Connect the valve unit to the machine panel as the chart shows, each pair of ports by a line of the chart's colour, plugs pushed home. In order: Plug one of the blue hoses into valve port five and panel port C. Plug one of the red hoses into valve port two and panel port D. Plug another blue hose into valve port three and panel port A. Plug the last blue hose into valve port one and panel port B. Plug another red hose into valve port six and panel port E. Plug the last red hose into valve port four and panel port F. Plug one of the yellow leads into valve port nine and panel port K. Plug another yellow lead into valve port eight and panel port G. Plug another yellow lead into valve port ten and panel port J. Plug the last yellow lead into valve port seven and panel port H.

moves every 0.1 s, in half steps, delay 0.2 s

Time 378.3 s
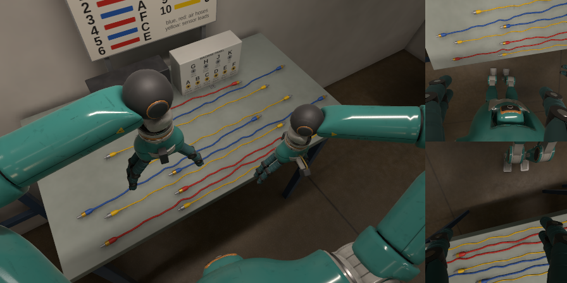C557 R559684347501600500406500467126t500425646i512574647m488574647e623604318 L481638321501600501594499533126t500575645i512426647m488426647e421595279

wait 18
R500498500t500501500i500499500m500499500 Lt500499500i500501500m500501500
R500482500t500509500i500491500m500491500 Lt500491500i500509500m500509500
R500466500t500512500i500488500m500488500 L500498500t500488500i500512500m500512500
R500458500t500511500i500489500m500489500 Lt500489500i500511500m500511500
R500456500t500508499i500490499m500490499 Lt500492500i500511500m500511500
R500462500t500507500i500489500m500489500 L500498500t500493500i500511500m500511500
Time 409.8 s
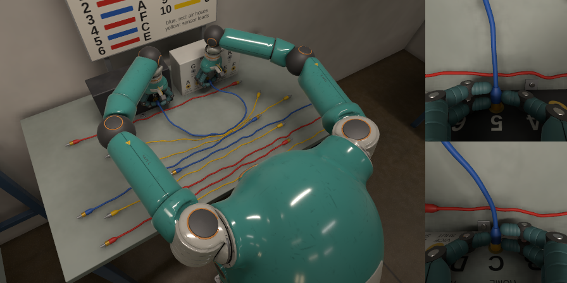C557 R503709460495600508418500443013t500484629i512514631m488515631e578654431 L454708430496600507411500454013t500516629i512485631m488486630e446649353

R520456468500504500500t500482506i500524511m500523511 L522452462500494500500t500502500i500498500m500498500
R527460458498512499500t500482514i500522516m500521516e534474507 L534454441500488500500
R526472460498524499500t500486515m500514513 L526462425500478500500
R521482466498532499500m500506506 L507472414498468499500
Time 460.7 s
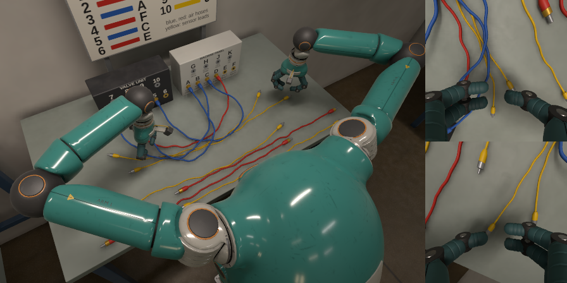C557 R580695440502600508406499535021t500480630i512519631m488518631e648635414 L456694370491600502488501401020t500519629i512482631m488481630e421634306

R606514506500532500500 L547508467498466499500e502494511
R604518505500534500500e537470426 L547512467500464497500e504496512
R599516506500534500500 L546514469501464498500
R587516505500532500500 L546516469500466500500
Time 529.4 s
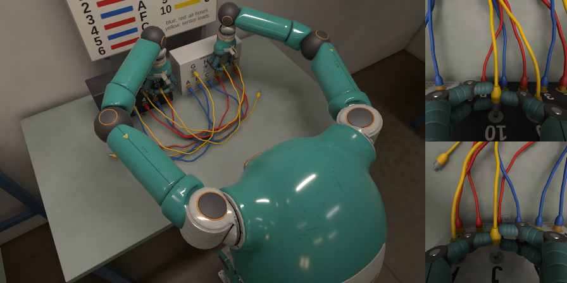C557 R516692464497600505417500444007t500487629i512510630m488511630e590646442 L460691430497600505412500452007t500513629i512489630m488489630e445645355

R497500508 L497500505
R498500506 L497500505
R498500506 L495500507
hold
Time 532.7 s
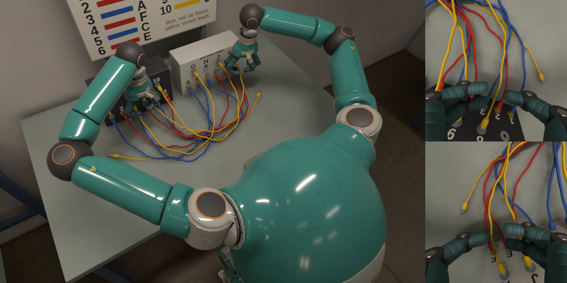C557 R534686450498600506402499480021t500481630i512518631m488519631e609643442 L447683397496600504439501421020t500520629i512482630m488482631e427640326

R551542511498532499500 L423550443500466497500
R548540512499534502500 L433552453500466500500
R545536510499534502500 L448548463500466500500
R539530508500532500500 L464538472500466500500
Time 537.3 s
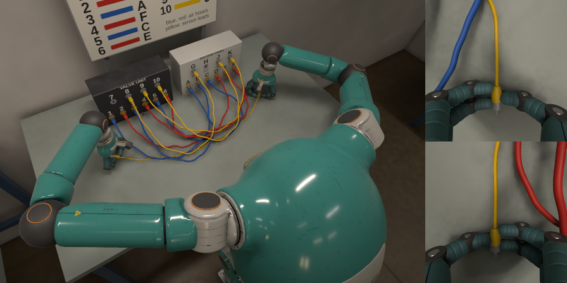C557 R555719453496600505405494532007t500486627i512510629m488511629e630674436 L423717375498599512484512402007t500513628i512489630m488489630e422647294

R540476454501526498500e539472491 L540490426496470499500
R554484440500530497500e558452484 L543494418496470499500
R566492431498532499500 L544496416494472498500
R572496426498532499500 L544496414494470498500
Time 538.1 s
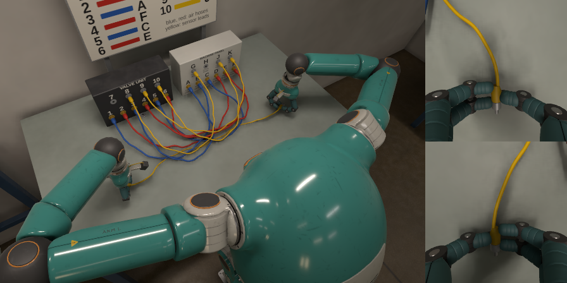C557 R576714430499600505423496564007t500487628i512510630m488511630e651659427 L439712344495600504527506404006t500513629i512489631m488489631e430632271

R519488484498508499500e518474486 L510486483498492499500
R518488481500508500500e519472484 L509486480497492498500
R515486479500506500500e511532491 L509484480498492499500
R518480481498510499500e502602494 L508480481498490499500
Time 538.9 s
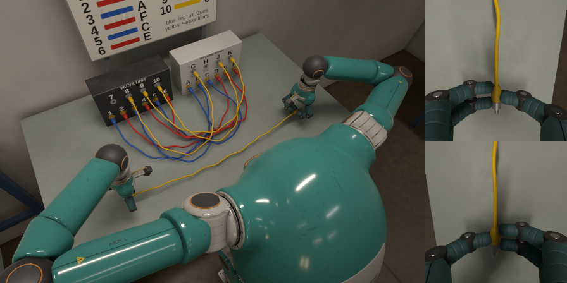C557 R586705420501600504436498577007t500487628i512510630m488511630e658663421 L445703333496600501542503409006t500513629i512489631m488489631e437624262

R471430521497464500500e462464527 L489440526498536499500
R456438528499464502500e447488541 L488442538498538499500
R441458532499464502500e432498548 L485456548498538499500
R430472536500464500500e421502549 L481466558500538500500
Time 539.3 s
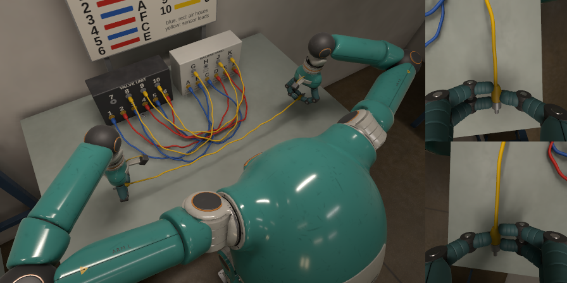C557 R583687422501600504425499566007t500487628i512510630m488511630e654648425 L444687336496600501527502404006t500513629i512489631m488489631e437623262

R424490535498464499500e419506546 L479484564500538500500
R423498533500462500500e429498535 L480492567500536500500
R424506532500462500500e434490527 L481502568500536500500
R423508529499464502500e433484521 L483506569500538500500
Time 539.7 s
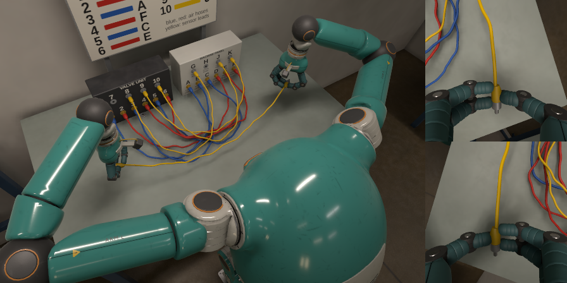C557 R568680430501600503409500542007t500487628i512510630m488511630e638648435 L440680348497600501498501400006t500513629i512489631m488489631e430629274

R420508527500464503500e436484518 L486508568500538500500
R418508526500464503500e434480514 L486508568500536500500e491520567
R421506522499464502500e436478511 L486508568502536501500
R420506517500464500500e430486509 L489508571502538501500
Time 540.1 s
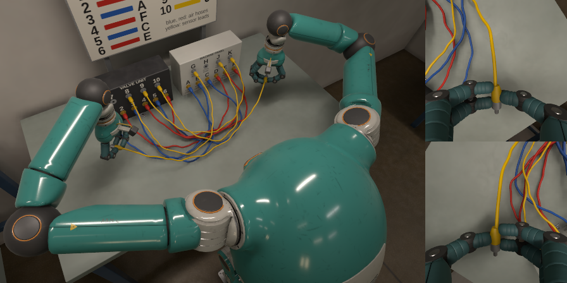C557 R551682436500600502401500515007t500487628i512510630m488511630e622645440 L436680363498600501469501405006t500513629i512489631m488489631e424636290

R418508513502464501500e428486505 L493510569500538500500
R417510510500464503500e430490502 L496512568500536500500
R418510508500464503500 L496512568502536501500
R421514511500462500500 L494516567500536503500
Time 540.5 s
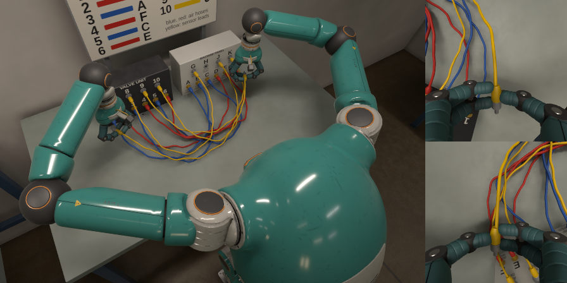C557 R533684440500600502401500487007t500487628i512510630m488511630e606641442 L434682378499600501443500418006t500513629i512489631m488489631e423640306

R426522521500462500500 L488522565500536503500
R435530533499464502500 L482528561500536500500
R451530541500468503500 L476528554500534500500
R466526545502474501500 L474524548502528501500
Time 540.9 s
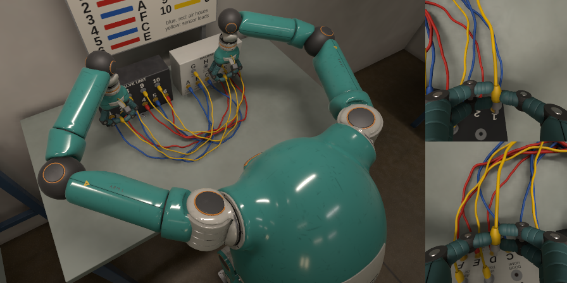C557 R515687443500600502409500459007t500487628i512510630m488511630e590643442 L432686393498600502423500436006t500513629i512489631m488489631e425644320

R478516538502486501500 L478514538502516501500
R483506527 L482506529
R490500515 L490502515
R497500505500500500500
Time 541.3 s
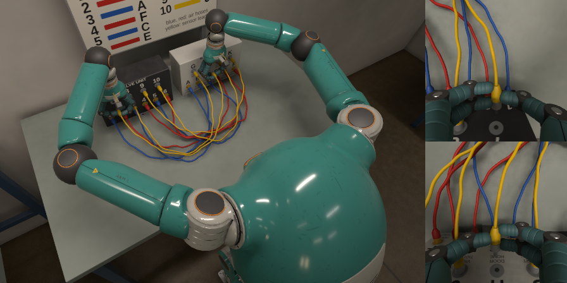C557 R507692452499600502418500443007t500487628i512510630m488511630e581646440 L427691404499600502412500453006t500513629i512489631m488489631e428647330

hold
hold
R495498507503502502500 L496498509503500502500
R489498512505502503500 L491496516
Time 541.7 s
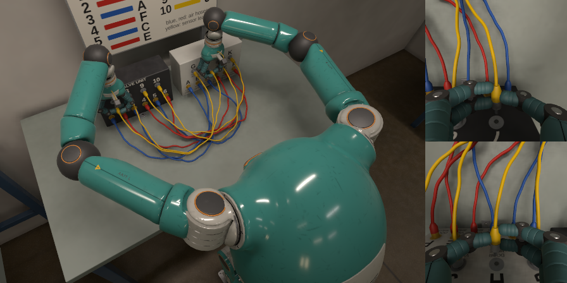C557 R505692454499600502418500443007t500487628i512510630m488511630e579646439 L425691406499600502412500453006t500513629i512489631m488489631e429648332

R490498510503502502500 L494496513502500501500
R494500508 L496498509502500501500
R495500507 L497500508
R497500505 L497500505
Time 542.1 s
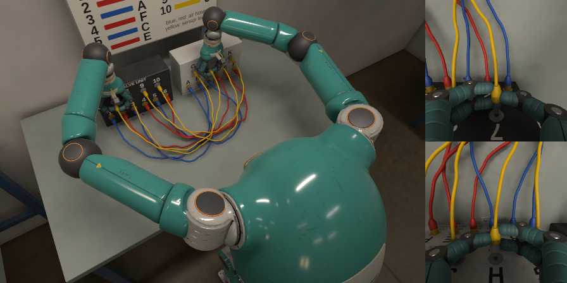C557 R504692456497600504417500444007t500487628i512510630m488511630e578646439 L424691408498600503412500453006t500513629i512489631m488489631e429647333

R497500505 L497500505t500489493i500510494m500509496
R497500505 L495500507
R497500505
Rt500510494i500491495m500492496
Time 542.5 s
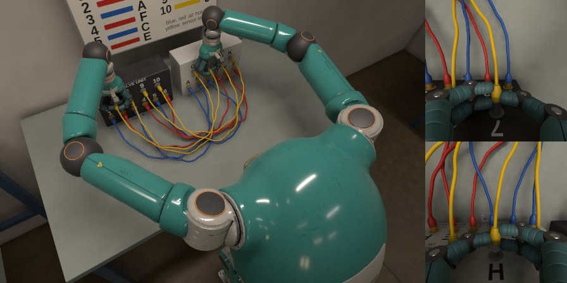C557 R503692457497600504417500444007t500487628i512510630m488511630e577646439 L423691409497600504412500453006t500513629i512490631m488489631e430647334

hold
hold
R499500504500498500500t500515491i500487493m500488494 Lt500484489i500514491m500514492
R501500506500494500500t500517488i500485491m500486492 L497500505500498500500t500482487i500516490m500516491
R497500510t500518488i500484491m500485492 L493502510t500481486i500517489m500516490
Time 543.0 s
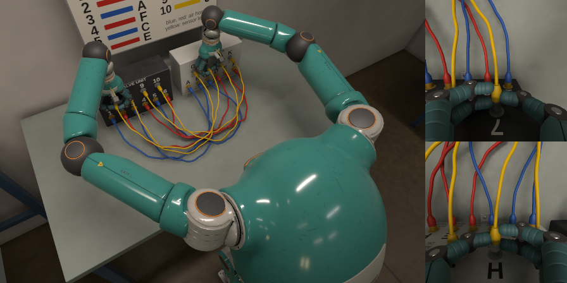C557 R503692457497600504417500444007t500487628i512510630m488511630e577646439 L423691410497600504412499453006t500513629i512490631m488489631e430647335

R492502514 L492502514
R490502517 L490502517
R490504517 L489502519
R490504517 L489502519
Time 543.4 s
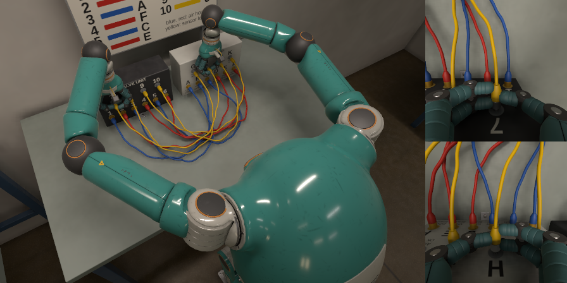C557 R502692458497600504419500442006t500487628i512510630m488510630e576646438 L423691410497600504412499452005t500512629i512490631m488490631e431647336

hold
Lt500482487m500517489
hold
R496502509t500514491i500487493m500488494 L493504510t500486491i500513493m500513493
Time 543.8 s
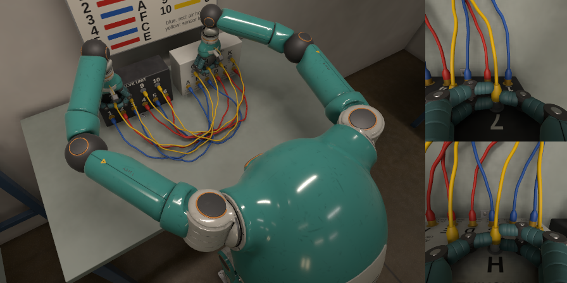C557 R502692459497600504419500441006t500487628i512510630m488510630e574646438 L422691411497600504412499452005t500512629i512490631m488490631e431647337

R499502504t500505497i500495498m500496498 L497504505t500495497i500505498m500505498
R503502500t500499500i500501500m500501500 L500504500t500501500i500499500m500499500
Rt500498500i500502500m500502500 L501504498t500502500i500498500m500498500
Rt500497500i500503500m500503500 Lt500503500i500497500m500497500
R501502498 L500502500t500504500i500496500m500496500
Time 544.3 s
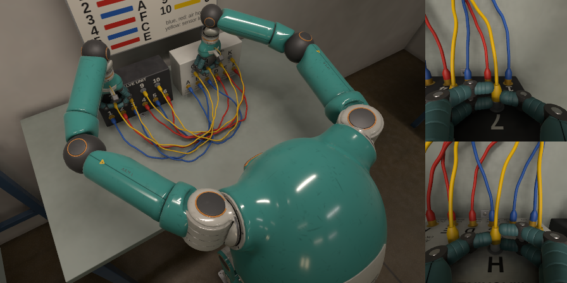C557 R502692459497600504419500442008t500486629i512511631m488511631e576646438 L422691411497600504412499452007t500513629i512489631m488489631e431647336

R502498497t500496500i500503500m500503500 L501498498t500504500i500495500m500495500
R505478493i500505499m500504499e507482500 L506478492t500505500i500495499m500495499
R512458486502500501500t500498501i500504500 L513456485t500502500
R525440476505500503500t500499501m500503500 L531440478506498502500t500501501i500498500
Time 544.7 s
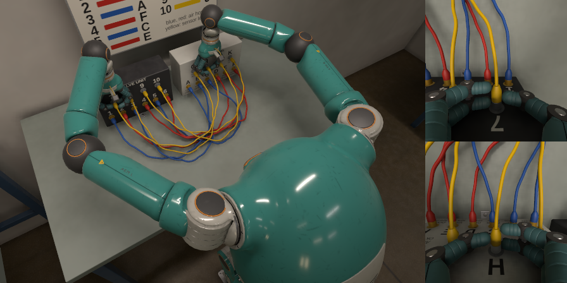C557 R502692459497600504419500442014t500483628i512514631m488514631e576646438 L422691411497600504412499452015t500517629i512485631m488485631e431647336

R536432467508502506500 L547432472509498504500e487468464
R546424459513502509500 L559424468514498508500e487464456
R553424457516502512500 L566424466517498510500e490464456
R557420454518504513500 L573424463519498511500e494466464
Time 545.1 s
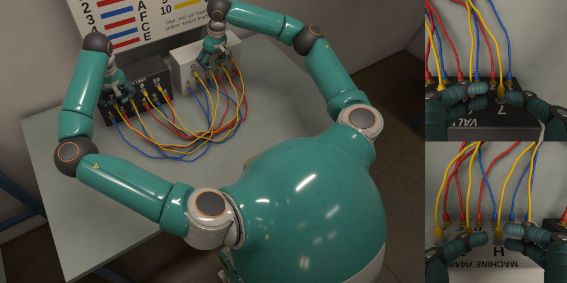C557 R507680454494600508418500442020t500481629i512518630m488518631e583639440 L429678407495600508412500452020t500519629i512482631m488482630e429642330

R557426454518504513500 L571428465519496511500e496470470
R550438460519502511500 L564440469520496509500
R540446467517502510500 L555448475520498509500
R530458475516504512500 L541458480519498511500
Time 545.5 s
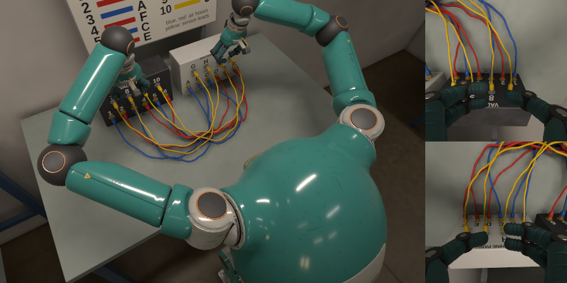C557 R519663445485596522417500444020t500481629i512518631m488518631e599632441 L444662399486596522414499450021t500519630i512482631m488481630e427634322

R524470480516504512500 L530470485517498510500
R513484489511502505500 L517484493
L504496498502500501500
R497502500500500500500
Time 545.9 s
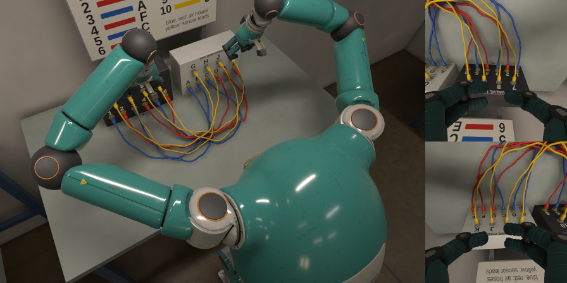C557 R526653439477591535416500446020t500481629i512518631m488518631e607627439 L454652395477590537415500448021t500519630i512482631m488481630e427630318

hold
hold
hold
hold
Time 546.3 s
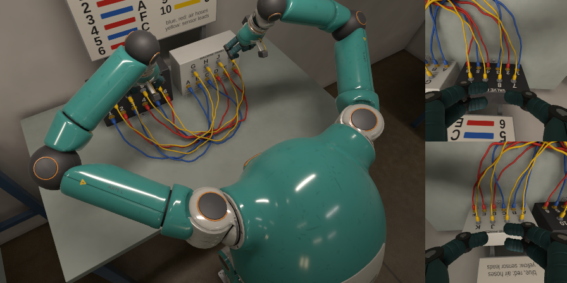C557 R526653439476590537416500446020t500481629i512518631m488518631e607627439 L454652394477590537415500448021t500519630i512482631m488481630e427630318

R500500500
hold
hold
hold
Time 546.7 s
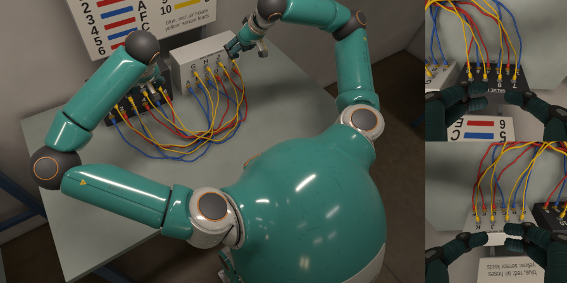C557 R527653438476590537416500446020t500481629i512518631m488518631e607627439 L454652394477590537415500448021t500519630i512482631m488481630e427630318

hold
hold
hold
hold
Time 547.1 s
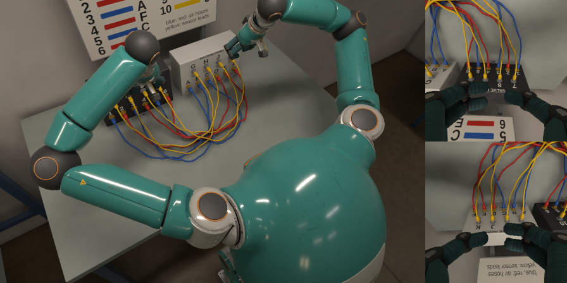C557 R527653438476590537416500446020t500481629i512518631m488518631e607627439 L454652394477590537415500448021t500519630i512482631m488481630e427630318

done
